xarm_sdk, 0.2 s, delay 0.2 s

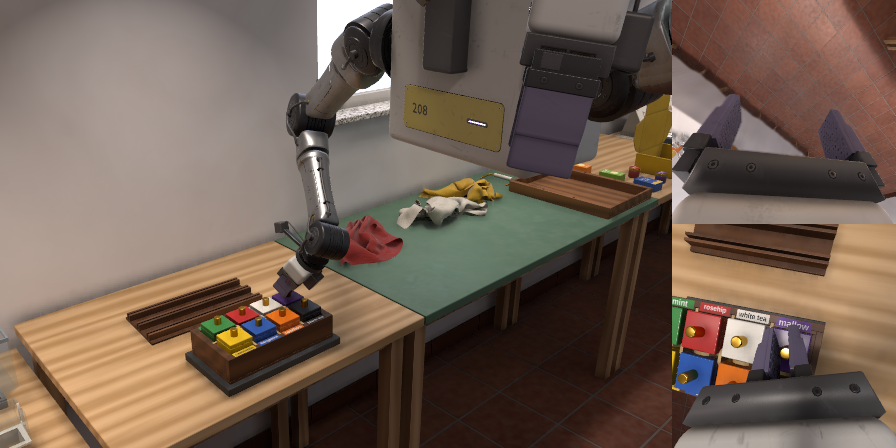R 147 -421 118, 28 -58 -77, -90 -43 0, 14. L 429 419 669, 19 -2 -98, -77 -62 -13, 94. Camera 797 691 785, -54 -76 -37, -81 58 0
right.set_servo_cartesian([146.5, -420.8, 118.1, -179.9, -39.9, -64.6])
right.set_gripper_position(123)
left.set_servo_cartesian([428.5, 419.4, 669.4, -172.3, -7.7, -52.0])
left.set_gripper_position(850)

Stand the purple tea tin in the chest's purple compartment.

right.set_servo_cartesian([146.6, -420.8, 118.1, -179.9, -39.8, -64.6])
right.set_gripper_position(261)
left.set_servo_cartesian([428.4, 419.6, 669.6, -172.3, -7.7, -51.9])
